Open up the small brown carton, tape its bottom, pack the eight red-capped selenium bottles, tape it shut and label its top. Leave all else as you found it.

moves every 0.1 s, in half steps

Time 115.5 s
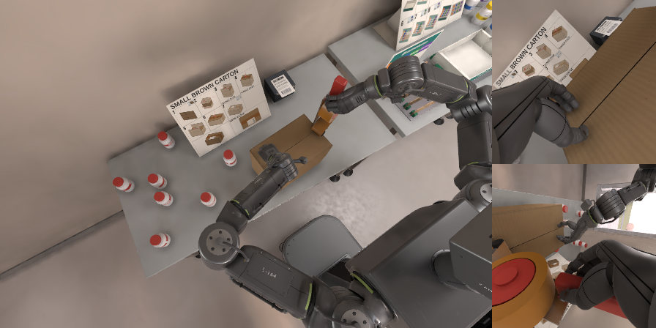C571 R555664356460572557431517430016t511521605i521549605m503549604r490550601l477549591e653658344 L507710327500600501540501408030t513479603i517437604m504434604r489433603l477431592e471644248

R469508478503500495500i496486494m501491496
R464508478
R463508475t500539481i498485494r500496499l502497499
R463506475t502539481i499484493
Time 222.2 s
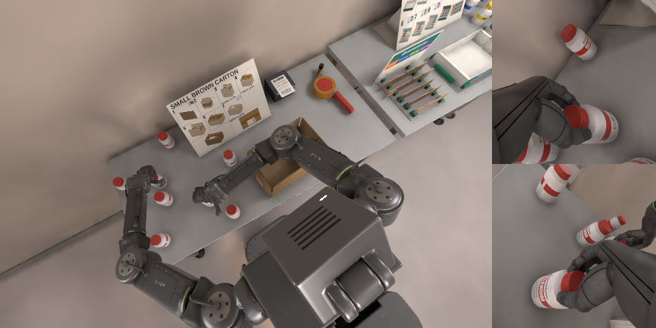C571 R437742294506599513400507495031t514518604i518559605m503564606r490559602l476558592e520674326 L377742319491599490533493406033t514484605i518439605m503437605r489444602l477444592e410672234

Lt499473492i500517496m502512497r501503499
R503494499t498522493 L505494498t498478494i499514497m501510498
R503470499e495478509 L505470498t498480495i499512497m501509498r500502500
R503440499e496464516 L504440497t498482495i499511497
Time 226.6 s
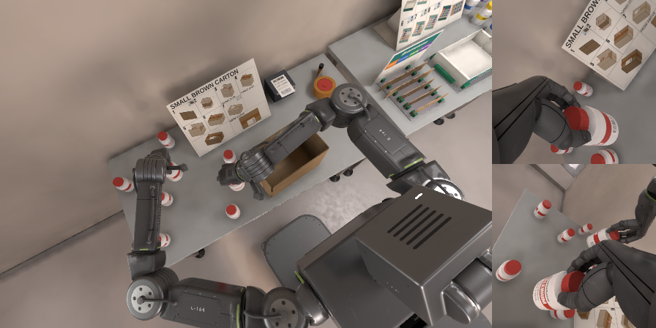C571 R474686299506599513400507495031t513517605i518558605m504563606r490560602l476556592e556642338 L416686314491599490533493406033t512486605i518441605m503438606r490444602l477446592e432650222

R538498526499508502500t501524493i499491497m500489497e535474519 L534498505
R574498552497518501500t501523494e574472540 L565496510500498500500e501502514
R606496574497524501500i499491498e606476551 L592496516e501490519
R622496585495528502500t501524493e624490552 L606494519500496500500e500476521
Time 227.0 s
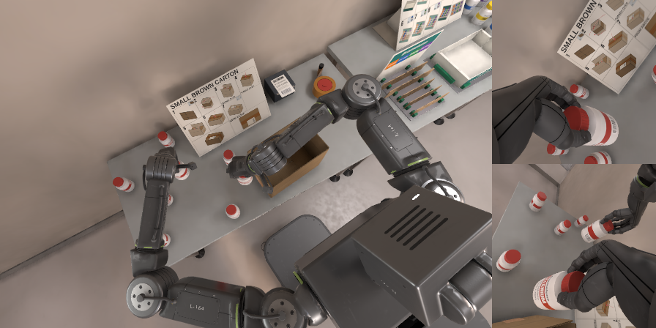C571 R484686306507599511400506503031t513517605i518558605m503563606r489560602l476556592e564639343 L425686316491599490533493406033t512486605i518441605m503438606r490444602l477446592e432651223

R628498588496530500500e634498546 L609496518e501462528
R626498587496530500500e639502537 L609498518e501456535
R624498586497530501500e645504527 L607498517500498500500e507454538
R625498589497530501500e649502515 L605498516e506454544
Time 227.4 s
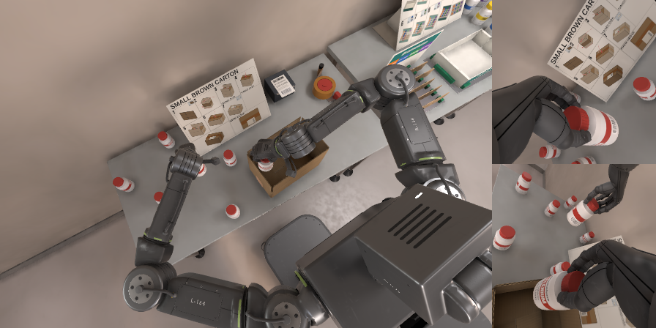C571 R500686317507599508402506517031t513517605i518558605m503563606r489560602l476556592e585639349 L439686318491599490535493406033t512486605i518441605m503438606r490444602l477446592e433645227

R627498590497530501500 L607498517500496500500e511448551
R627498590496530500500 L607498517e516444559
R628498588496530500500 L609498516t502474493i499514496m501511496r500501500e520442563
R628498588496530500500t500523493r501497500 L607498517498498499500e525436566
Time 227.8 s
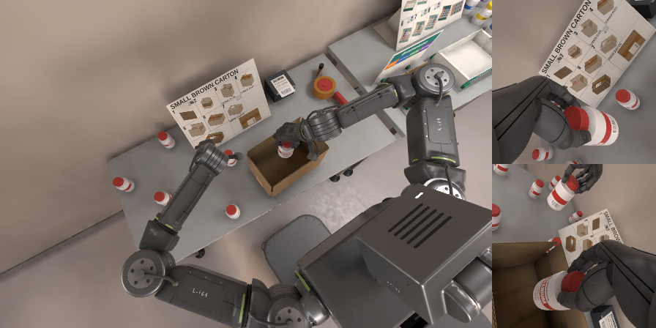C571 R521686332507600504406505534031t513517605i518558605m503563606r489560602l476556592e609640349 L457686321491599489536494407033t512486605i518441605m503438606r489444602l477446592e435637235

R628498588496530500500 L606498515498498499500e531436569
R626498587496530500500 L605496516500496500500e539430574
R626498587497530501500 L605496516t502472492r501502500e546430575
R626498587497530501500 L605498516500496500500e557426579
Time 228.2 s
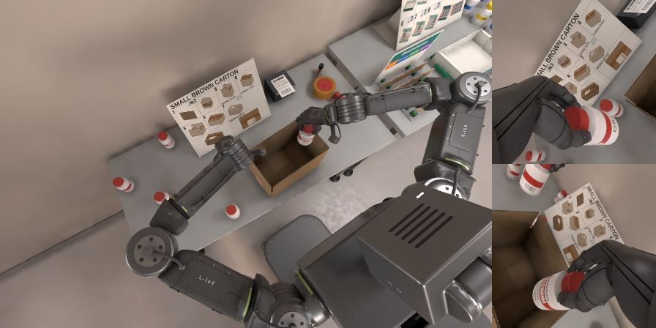C571 R541686346506600501412505548031t513517605i518558605m503563606r490560602l476556592e631640341 L473686324491599489538493408033t513486605i518441605m503438606r490444603l477446592e440626246

R626498587497530501500 L605498516e561434576
R624498586497530501500 L603498515e568438576
R623496588497530501500 L603498515500498500500e572446573
R621496587497530501500 L603498515500496500500e579446573
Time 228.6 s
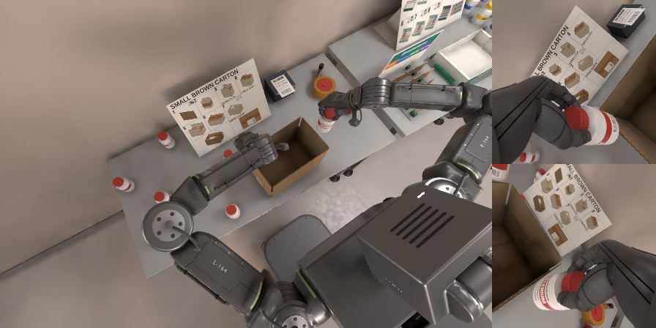C571 R560686359505600498421506561031t513517605i518558605m503563606r490560602l476556592e648642330 L489686327491599489539493408033t513485605i518441605m503438606r490444603l477446592e450617257

R622496585496530500500 L603498515e583450568
R618498580496530500500 L600498513t501473493m501512496r500503499e579464564
R586498559498522499500 L573498508501498498500e557480545
R553498533 L544498503
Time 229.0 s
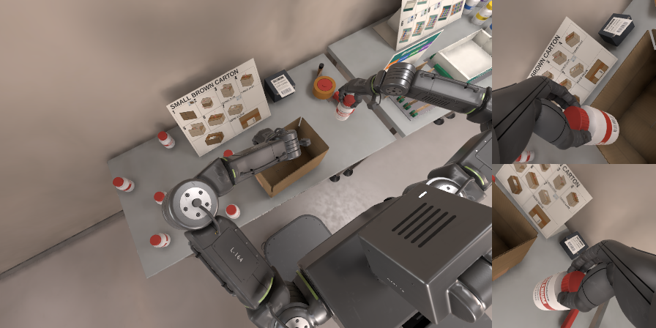C571 R575686370504600495430507571031t513517604i518558605m503563606r490560602l476556592e656642321 L502686329491599488540493409033t513486605i518441605m503439606r490444603l477446592e462610267

hold
hold
hold
Rt499523493r500496499
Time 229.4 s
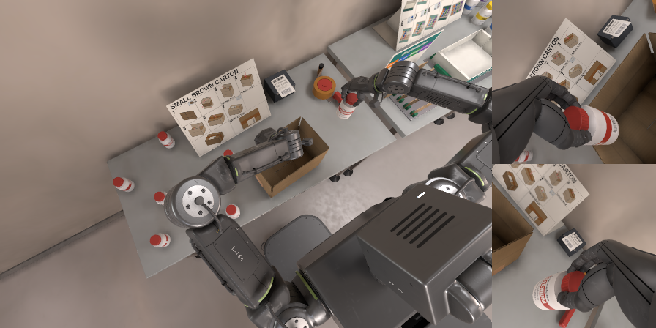C571 R578686371505600495431507572031t513517605i518558605m503563606r489560602l476556592e657642320 L504686329492599489541493409033t513486605i518441605m503439606r490444602l477446592e463610268

hold
hold
R498496495 L497498496
R495496493 L496500495
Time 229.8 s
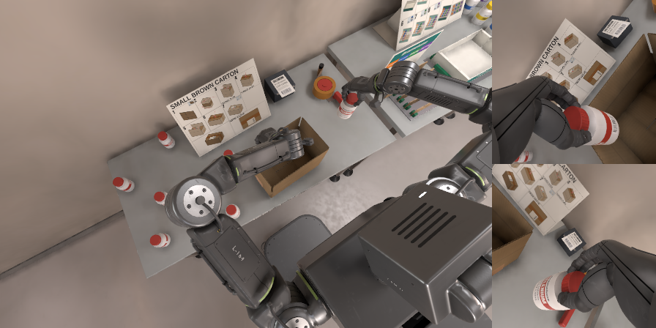C571 R578686372505600495431507572031t513517604i518558605m503563606r489560602l476556592e657642320 L505686329492599489541493409033t513486605i518441605m503439606r490444602l477446592e463610268

hold
hold
L498498495
R499498497
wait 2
L495498497
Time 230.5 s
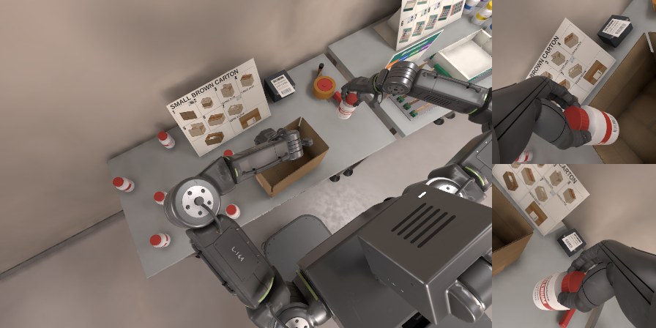C571 R578686371505600495431507572031t513517604i518558605m503563606r489560602l476556592e657642320 L504686329492599489541493409033t513486605i518441605m503439606r490444602l477446592e463610268

L492504498500498500500
L489534499
L488570498
L489602496
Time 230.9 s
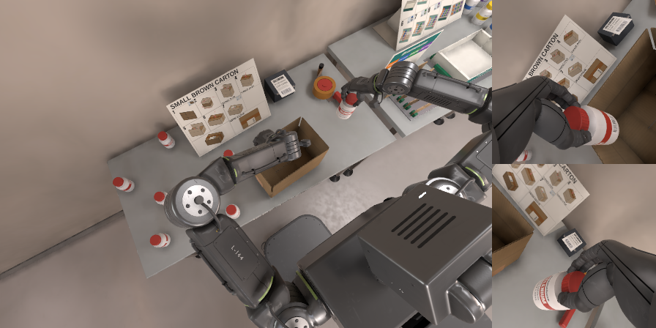C571 R578686371505600495431507572031t513517604i518558605m503563606r489560602l476556592e657642320 L503688329492599489541493409033t513486605i518441605m503439606r490444602l477446592e462612269

L489616496e502570533
L489622494e495586529
L489624494e493602526
L492628493e491610520
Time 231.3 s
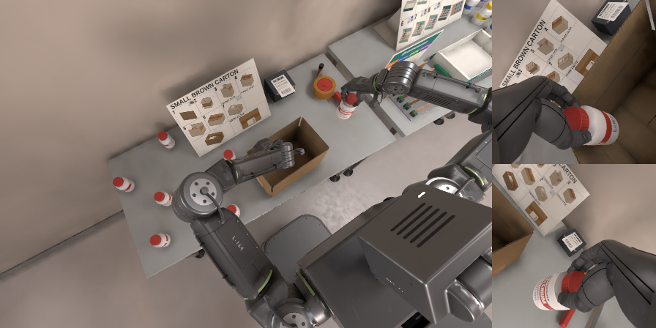C571 R577686371505600495431507572031t513517604i518558605m503563606r489560602l476556592e657642320 L501708329492599488541493409033t513486605i518441605m503439606r490444602l477446592e462624273

L496632495e493628517
L497636496e497632510
L500632496e501636503
L498606495e502610496
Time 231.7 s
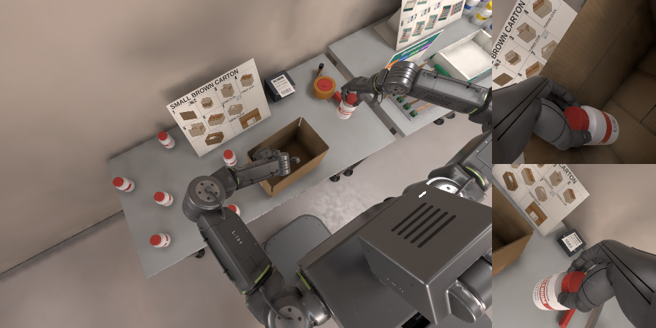C571 R577686371505600495431507572031t513517604i518558605m503563606r489560602l476556592e657642320 L501729329492599488541492409033t513486605i518441605m503439606r490444602l477446592e461643275

L498570495
L498542495
L500528496
L499518497
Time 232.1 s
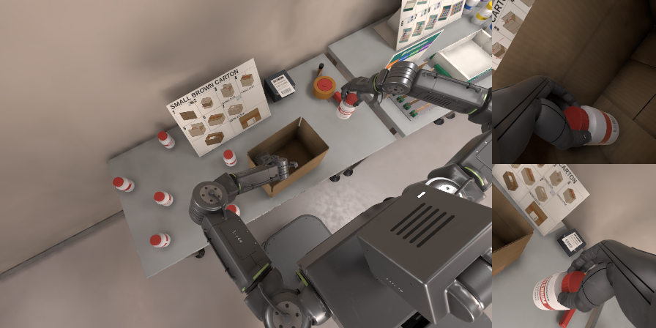C571 R577686371505600495431507572031t513517604i518558605m503563606r489560602l476556592e657642320 L501738329492599488541493409033t513486605i518441605m503439606r490444602l477446592e461653274

hold
hold
hold
hold
Lt501480496i499511497m500509497r500501500
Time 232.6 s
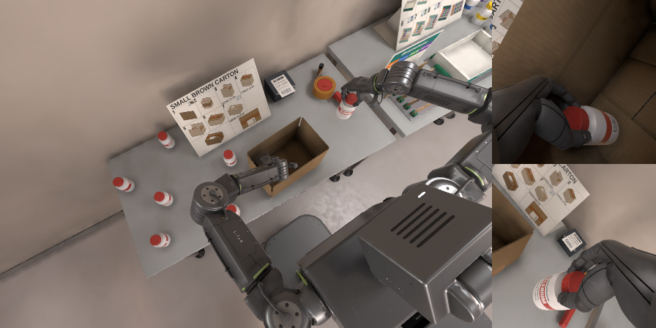C571 R577686371505600495431507572031t513517604i518558605m503563606r489560602l476556592e657642320 L501740329492599488541493409033t513486605i518441605m503439606r490444602l477446592e461654274

Lt500493499i500504499m500503499
Lt500501500i500499500m500499500r500499500l500499500
Lt500501500i500498500m500498500r500498500l500498500
Lt500501500i500498500m500498500r500497500l500497500
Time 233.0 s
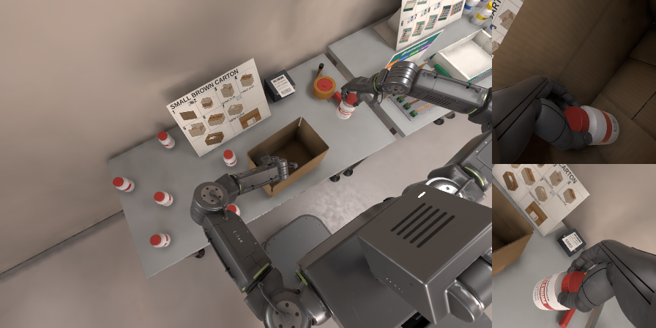C571 R577686371505600495431507572031t513517604i518558605m503563606r489560602l476556592e657642320 L501740329492599489541493409037t513488605i518439605m503437606r489443603l477445592e461654274

Lt500502500i500498500m500498500r500497500l500497500
Lt500504500i500494500m500495500r500493500l500493500
Lt500505500i500491500m500493500r500489500l500485500
Lt500503500r500490499
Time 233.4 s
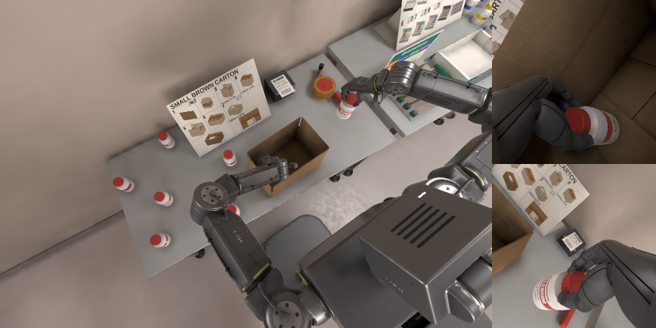C571 R578686371505600495431507572031t513517604i518558605m503563606r489560602l476556592e657642320 L501740329492599489541493409046t513492605i518434606m503432606r489436603l476436592e461654274

Lt500501500
hold
Lt500499500r500499500
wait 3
L499470497
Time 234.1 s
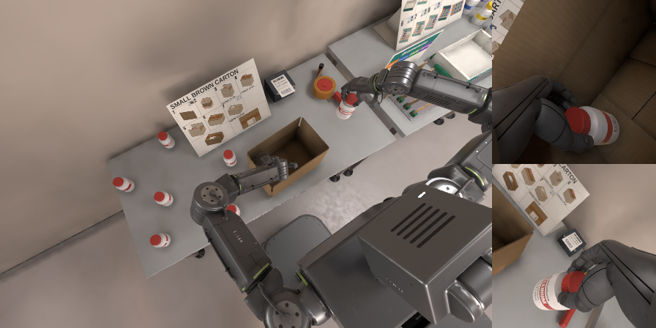C571 R577686371505600495431507572031t513517604i518558605m503563606r489560602l476556592e657642320 L501740329492599489541493409050t513492605i518429605m503429606r489429602l476428592e461654274

L499438497t500503500i499497500m500497500r500497500l500496500
Rt498523493m501488496 L497400494t500506500i499494500m500494500r500494500l500494499e481436492
R493496492e499500502 L492376489r500494500e475416484
R459496475504500497500 L485362482501500498500l501498499e472390476
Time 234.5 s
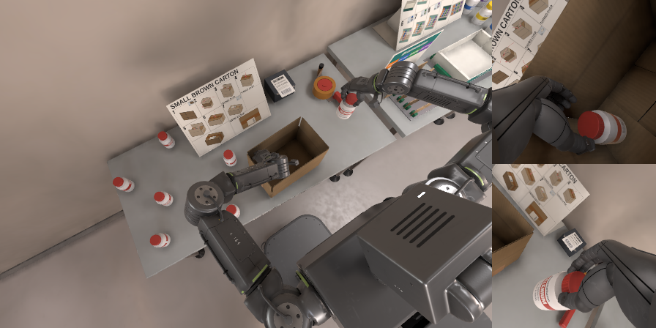C571 R577686371505600495431507572031t512517604i518558605m503563606r489560602l476556592e657642320 L500728329492599489541493409059t513496605i517424606m503424606r489424602l477424591e459646273

R417498455505500496500 L474356472l500498499e470376463
R381498438507500492500 L459362457500500496500e459382441
R364498428507498492500t501523493m501488496r501497500 L442372443501500494500e448400417
R359498425508498493500 L426390428502500492500e432422387
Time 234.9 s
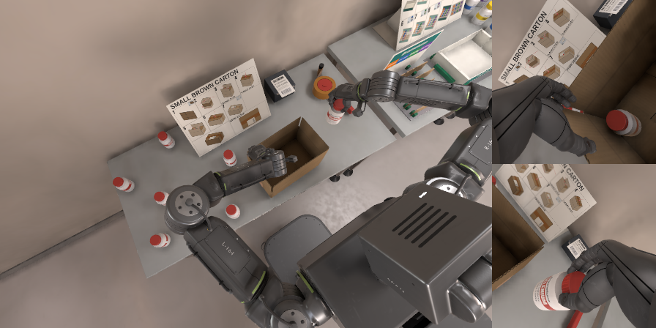C571 R563686364508600497431508572031t511517604i518558605m503563606r489560602l476556592e649641329 L495707324494599490541494409062t513498605i517424605m503423606r489423602l477425592e452629265

R358498422508498493500 L414408416502500492500e428444369
R358498422510498494500t501524493r500495499e354486584 L404432404503500490500
R366504424508498493500e346468573 L398454399503500490500e426498332
R402534446e377464549 L394476394503500490500e434520320
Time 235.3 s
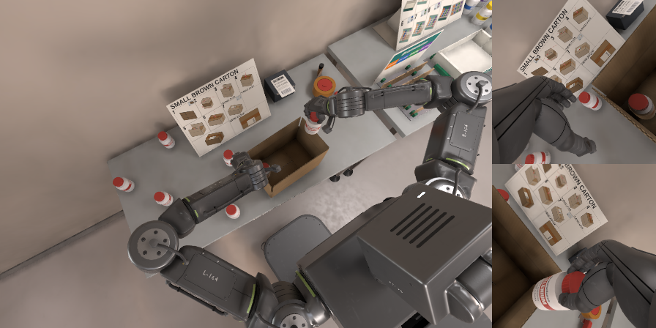C571 R544686355512599501431507572031t511517604i518558605m503563606r489560603l476556592e629639343 L483696313497600492541494409062t513498605i517424605m503423606r489423602l477425592e440622244

R445570472504500497500e419470527 L396492398503500490500e449534322
R481600494e457496513 L422500421
R500614504e473526508
R509622509t502524493e485546507
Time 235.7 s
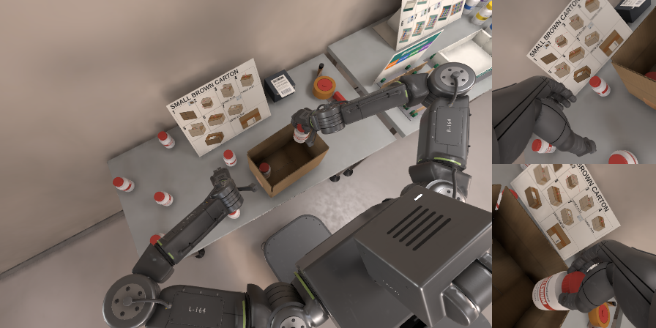C571 R534698351514599503431507572031t512517604i518558605m503563606r489560603l476556592e618637346 L468694299503600494540493409062t513498605i517424605m503423606r489423602l477425592e434626221

R510626510e486560504
R509630509
R505634503
R504636497 L500498496
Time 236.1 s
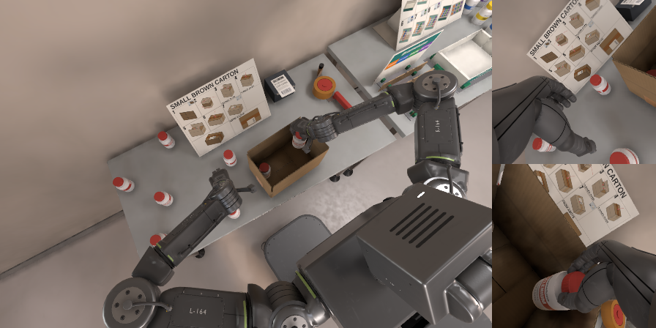C571 R535718353514599503431507572031t513517604i518558605m503563606r489559603l476556592e616646347 L467695299502600493541493409062t513498605i517424605m503423606r489423602l477425592e433626220

R502632496
R504604497
R504572497
R504544497
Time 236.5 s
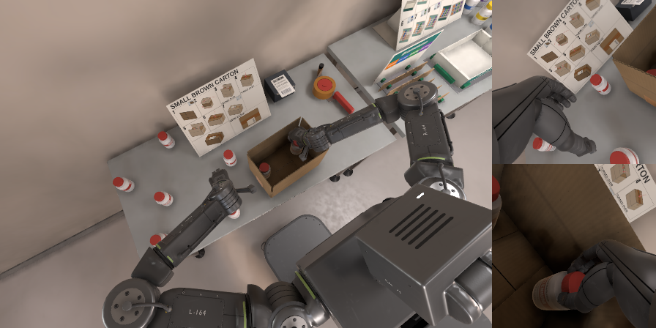C571 R535736352514599503431507572031t513517604i518558605m503563606r489559603l476556592e612656347 L467694298502600493541493409062t513498605i517424605m503423606r489423602l477425592e433626220

R504530497
Re488506500
hold
hold
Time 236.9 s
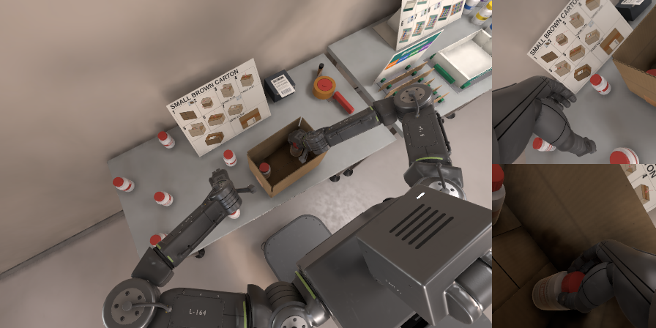C571 R535740352513599503431507572031t513517604i518558605m503563606r489559603l476556592e611658347 L467694298502600493541493409062t513498605i517424605m503423606r489423602l477425592e433626220

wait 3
R501498498
hold
R502500501
hold
hold
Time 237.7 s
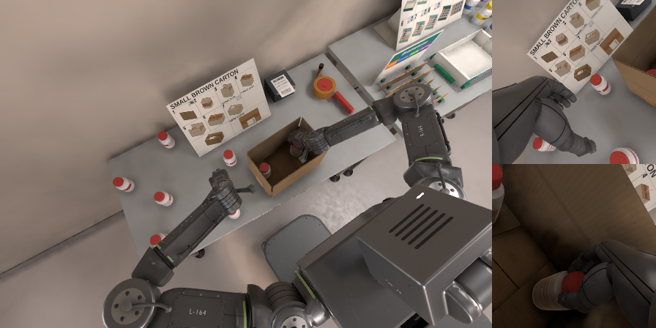C571 R535740353513599503431507572031t513517604i518558605m503563606r489559603l476556592e611658347 L467694298502600493541493409062t513498605i517424605m503423606r489423602l477425592e433626220

R501498498
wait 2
Rt501513498i500495499m500494499r500498500
Rt499500500i500499500m500499500r500499500
Rt500499500i500501500m500501500r500501500l500501500
Rt500499500i500502500m500502500r500502500l500502500
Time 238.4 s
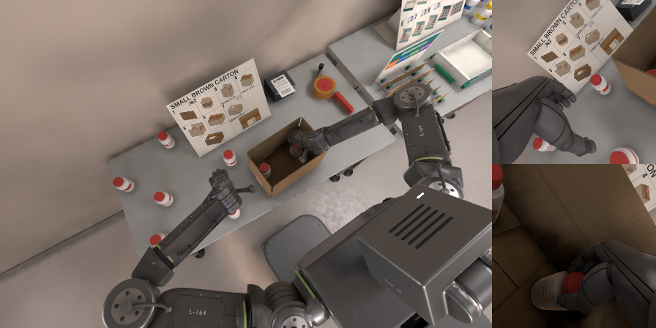C571 R535740353513599503431507572033t513515605i518558606m503564606r489559603l476556592e611658347 L467694298502600493541493409062t513498605i517424605m503423606r489423602l477425592e433626220

Rt500499500i500503500m500503500r500503500l500503500
Rt500498500i500503500m500503500r500503500l500504500
Rt500493500i500510500m500507500r500510499l500513500
Rr501509499l501512500
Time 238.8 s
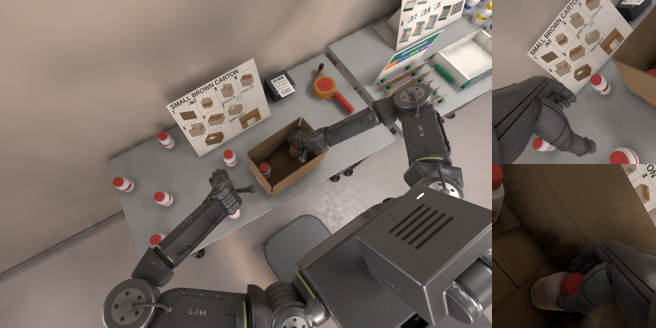C571 R535740352513599503431507572039t513513605i518562606m503567606r489563603l476560592e611657347 L467694298502600493541493409062t513498605i517424605m503423606r489423602l477425592e433626220

Rt500496500i500507500m500502500
Rl501504499
Rl500502500
hold
Rm500500499
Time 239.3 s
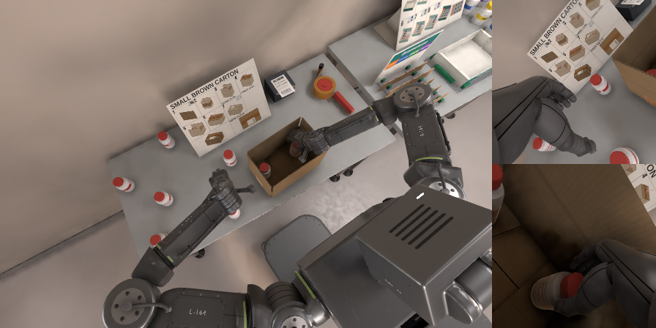C571 R535740353513599503431507572050t513508605i518570606m503570605r489571602l477573592e611657347 L467694298502600493541493409062t513498605i517424605m503423606r489423602l477425592e433626220

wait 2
R501470498
R501440498
R500408496
R499392493
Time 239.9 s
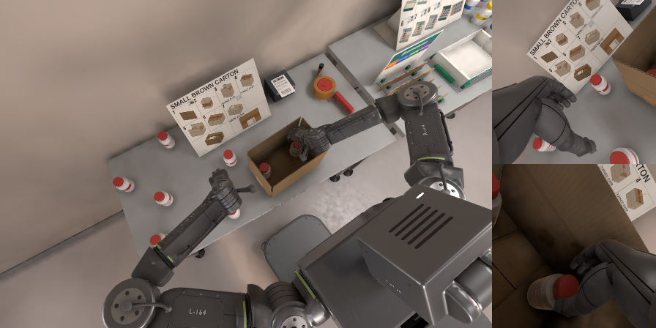C571 R535733353513599503431507572050t513508605i518570606m503570605r489571602l477573592e613654347 L467694298502600493541493409062t513498605i517424605m503423606r489423602l477425592e433626220

R497384489e519440503
R498380487
R496378486
R497384489
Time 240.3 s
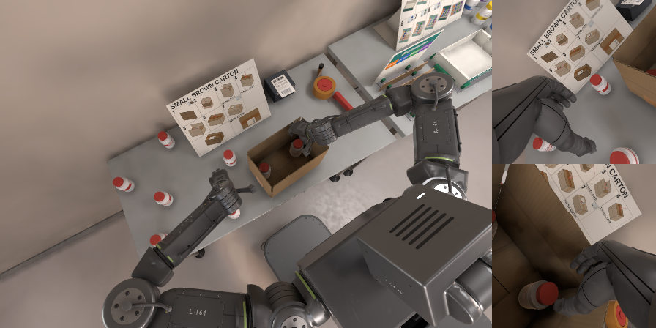C571 R535715351513599503431506572050t513508605i518570606m503570605r489571602l477573592e616646347 L467694298502600493541493409062t513498605i517424605m503423606r489423602l477425592e433626220

R499414490
hold
hold
R501492498
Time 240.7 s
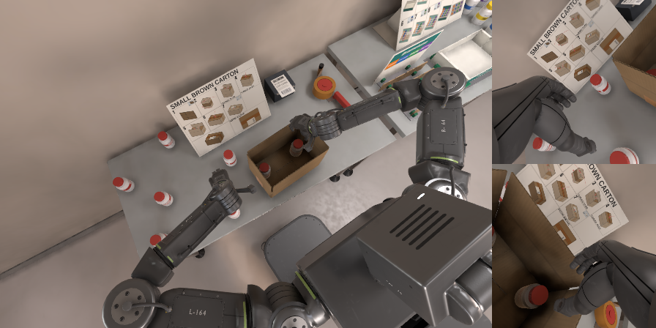C571 R534705350513599503431507572050t513508605i518570606m503570605r489571602l477573592e617641347 L467694298502600493541493409062t513498605i517424605m503423606r489423602l477425592e433626220

hold
hold
R472484469501488498500t500497500i500504500m500504500r500503500l501501500 L467488477498500499500
R444470440500474496500t500494500i500507500m500506500r500506500l500506498e436478513 L434478457497502501500
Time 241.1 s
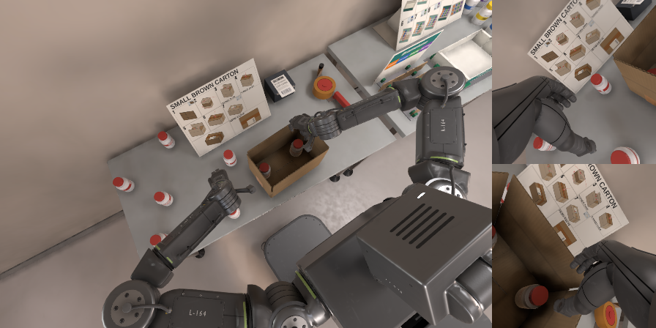C571 R533704349514599504429507570053t513507605i518572606m503572605r489573602l477573592e617641347 L465694297502600493541492409062t513498605i517424605m503423606r489423602l477425592e433626219

R416458411500462496500e409468516 L403472440495502502500
R405456398498456495500 L390472431495504502500
R401462394498454495500l500500501 L384478428492504502500e511542383
R401468394498452495500e372456496 L384482428492504502500
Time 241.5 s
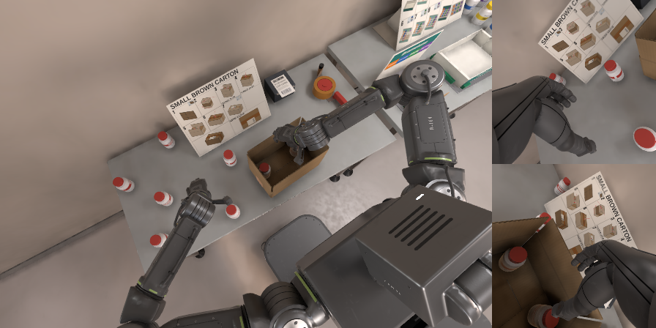C571 R520698336515599506417509556062t513502605i518577606m503576605r489577602l477578590e602637349 L451690289502600490539491408062t513498605i517424605m503423606r489423602l477425592e434630201

R401474394498452495500l500500501e372454489 L386490429491502504500
R401480394498452495500e369462481 L386496429491502504500
R402488392498452495500e373478474 L386504429491502504500
R402494392498452495500e378492470 L386510429492504502500
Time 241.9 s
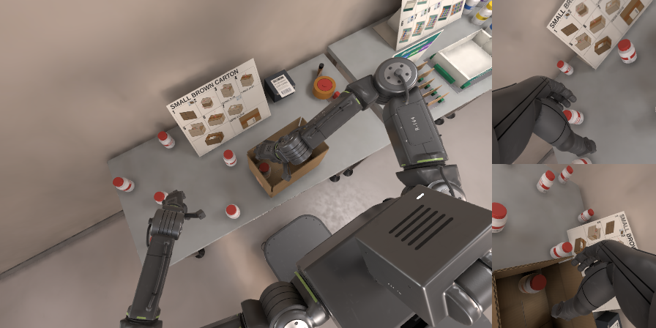C571 R502695319517598510406513530062t513502605i518577606m503576605r489577602l477578590e582631348 L430689277500599485538487408062t513498605i517424605m503423606r489423602l477425592e437636188

R401500394498452495500e378500461 L386516429494504503500
R401506394497452496500e383518456 L388522430494504503500
R401514394497452496500e385530451 L390530431493504505500
R401520394497452496500 L391534432491502504500
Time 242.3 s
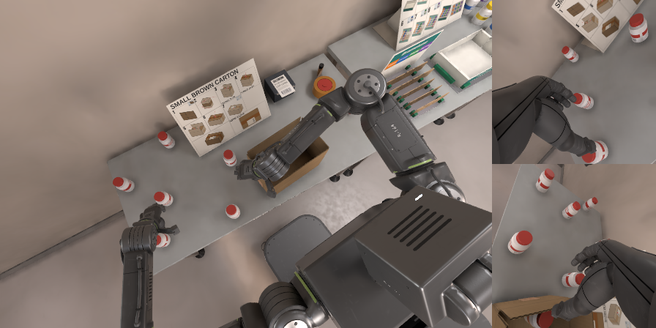C571 R487696303518598514402517505062t513502605i518577606m503576605r489577602l477578590e563632342 L413693267499598482536484408062t513498605i517424605m503423606r489423602l477425592e439641181

R403526394497452496500 L391540432491502504500
R404532395497454496500e395552429 L393546433493502505500
R404538395497454496500e404582425 L395552434493502505500e500508500
R410542403497456496500e415602422 L402552437493504505500e492500514
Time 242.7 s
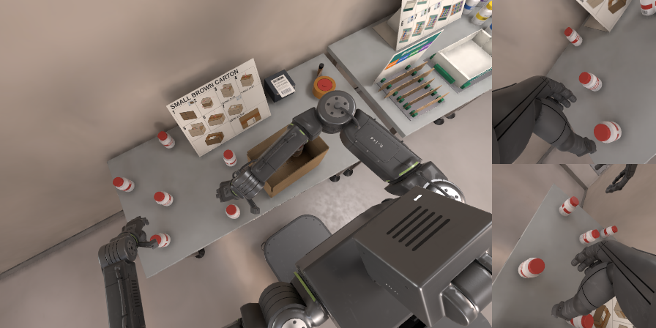C571 R471701287517597517404520481062t513502605i518577606m503576605r489577602l477578590e547639332 L396701257497598478535481408062t513498605i517424605m503423606r489423602l477425592e440643180

R435532428498468499500e439590437 L429538454
L460522473
hold
hold
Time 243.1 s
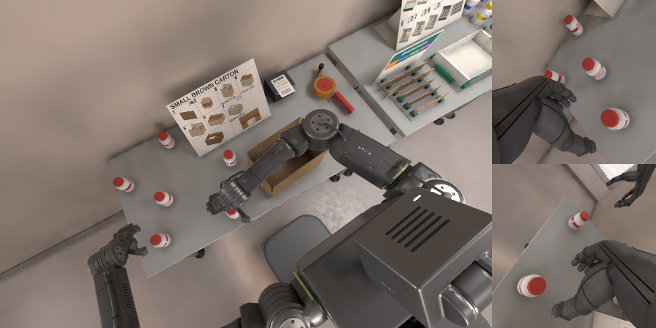C571 R464704281516597518407521471062t513502605i518577606m503576605r489577602l477578590e540649325 L388705252496597476534479408062t513498605i517424605m503423606r489423602l477425592e439642181

hold
hold
R501500498500500500500
hold
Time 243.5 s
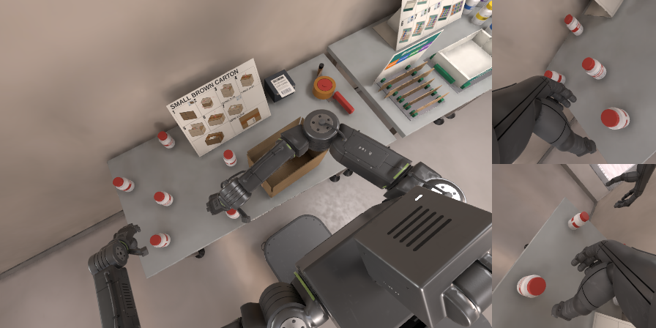C571 R464705281516597518407520470062t513502605i518577606m503576605r489577602l477578590e540650325 L388705252495597476534479408062t513498605i517424605m503423606r489423602l477425592e439642182

hold
L505496503
hold
hold
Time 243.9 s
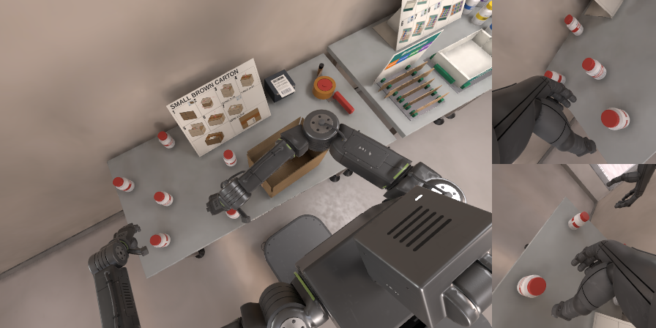C571 R464705281516597518407521470062t513502605i518577606m503576605r489577602l477578590e540650324 L388705253495597476534479408062t513498605i517424605m503423606r489423602l477425592e439642182

L504498500
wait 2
R504540500e500550491 L504538500
R504580500e508590486 L504578502
R504616500e515624476 L503614504e484514537
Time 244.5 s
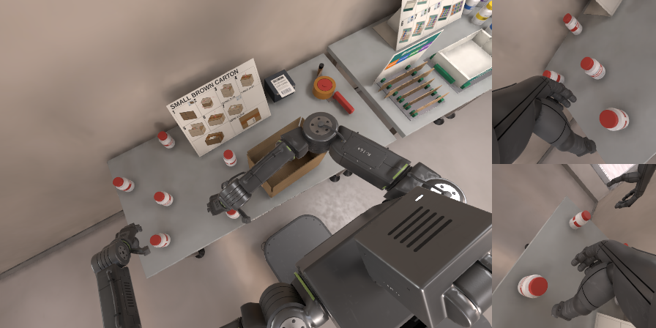C571 R464707280516597518407521470062t513502605i518577606m503576605r489577602l477578590e540655324 L388707253495597476534479408062t513498605i517424605m503423606r489423602l477425592e438642183

R504630500e519626469 L500628504
R505634498e522626460 L503634504
R508634498e521610457 L504632502
R506620497e522598455 L504618500
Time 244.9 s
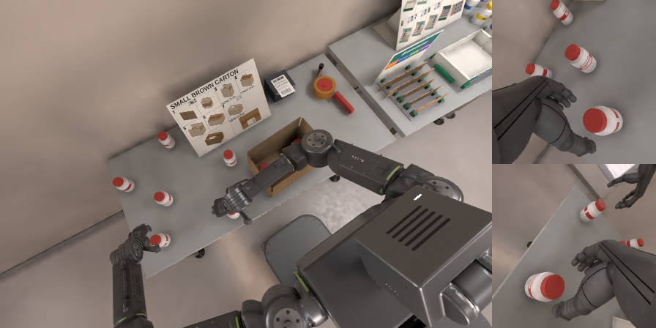C571 R464729281516597518407521470062t513502605i518577606m503576605r489577602l477578590e543674319 L388729254496597476534479408062t513498605i517424605m503423606r489423602l477425592e436645190

R505600498e519576458 L504598500
R505568498 L504566500
L503536499
hold
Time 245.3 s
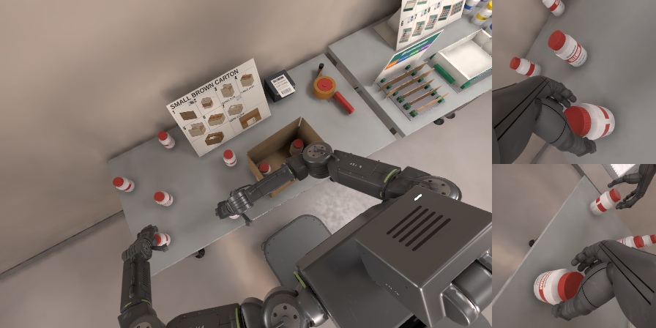C571 R465742280516597518407521470062t513502605i518577606m503576605r489577602l477578590e545683314 L388742254496597476534479408062t513498605i517424605m503423606r489423602l477425592e434648197

hold
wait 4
L504496500
R504498500
hold
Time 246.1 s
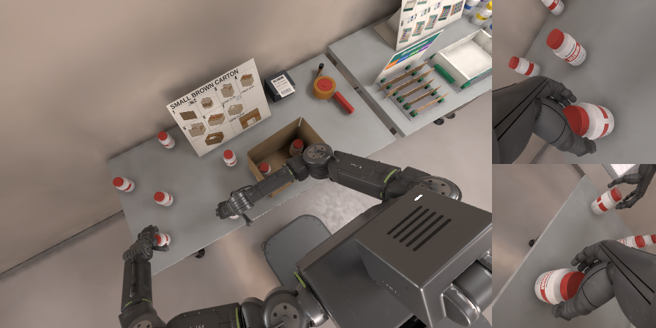C571 R465742280516597518407521470062t513502605i518577606m503576605r489577602l477578590e546683314 L388742254495597476534479408062t513498605i517424605m503423606r489423602l477425592e434649197

hold
hold
Rt500501500i500499500m500497500r500497500l500493501 Lt500499500i500502500m501502500r500503500l500502500
Rt500507500i500493500m500491500r500491500l500488501 Lt500493500i500508500m501508500r500509500l500508500
Rt500510500i500489500m500488500r500487500l500485501 Lt500490500i500511500m500512500r500512500l499510500
